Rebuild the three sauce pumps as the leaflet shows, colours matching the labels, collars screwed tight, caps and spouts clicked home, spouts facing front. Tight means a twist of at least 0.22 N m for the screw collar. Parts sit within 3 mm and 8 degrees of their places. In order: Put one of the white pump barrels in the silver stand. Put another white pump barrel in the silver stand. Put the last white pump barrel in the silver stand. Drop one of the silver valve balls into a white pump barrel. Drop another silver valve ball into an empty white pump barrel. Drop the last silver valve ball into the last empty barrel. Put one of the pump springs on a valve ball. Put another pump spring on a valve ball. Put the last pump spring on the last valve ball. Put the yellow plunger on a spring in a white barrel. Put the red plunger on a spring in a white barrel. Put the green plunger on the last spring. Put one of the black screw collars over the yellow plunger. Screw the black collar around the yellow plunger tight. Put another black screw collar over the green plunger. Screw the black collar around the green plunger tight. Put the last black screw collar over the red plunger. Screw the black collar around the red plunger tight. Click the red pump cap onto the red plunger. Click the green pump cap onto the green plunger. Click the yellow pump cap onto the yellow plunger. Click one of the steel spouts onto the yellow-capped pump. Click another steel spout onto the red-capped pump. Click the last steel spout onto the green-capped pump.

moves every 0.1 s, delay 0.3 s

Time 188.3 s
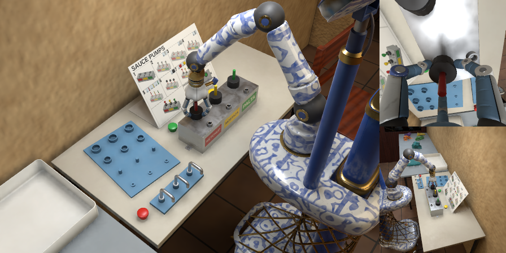C546 R503803565500600500484500401049t500467646i529516646m472515646e559684546

R499501499500562501500
R499501499500561500500
R499501499499562500500
R499501499499561501500
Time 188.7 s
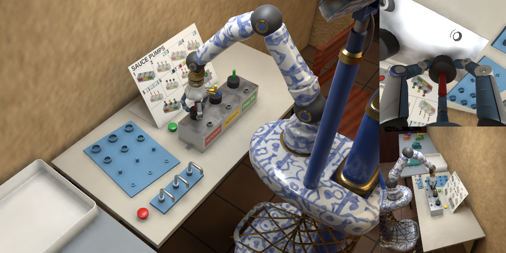C546 R503803565500600500414500449049t500467646i528516646m472515646e556684540

R499501499500561501500i482489493m519491493
R499501498500561500500
R499501498499562500500
R499502498499562500500e490503482
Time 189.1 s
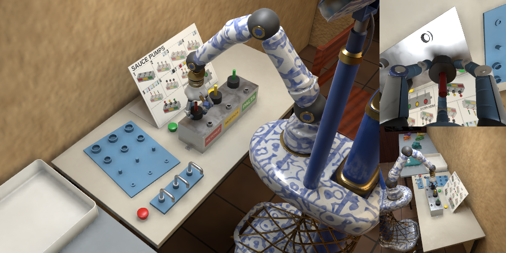C546 R503803565500600500406500533049t500467646i528516646m471515646e553684535

R499501498500561500500
R499501498500561500500
R499502498500561500500
R500502498500561500500i482487493
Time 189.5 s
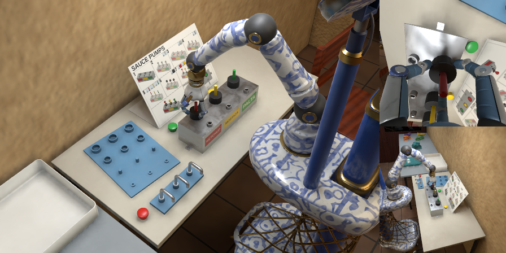C546 R503804565500600500465500594049t500468646i528517646m471516646e550685528

R499501498500561500500
R499502498499562501500
R500502498499561500500
R500502498499562500500
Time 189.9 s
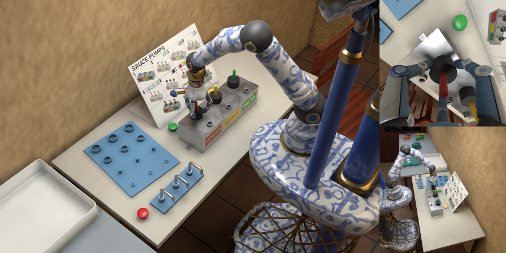C546 R503804565500600500550499587049t500468646i529517646m472517646e546687521

R499502498500562500500i480489492m516488493
R500502498500562500500
R500502498499562500500e487514480
R500502498499562500500
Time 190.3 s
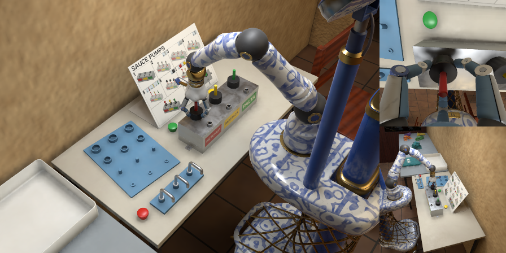C546 R503804565500600500598500518049t500468646i530516646m473517646e542690515

R500502498499557500500
R500502498499537500500
hold
hold
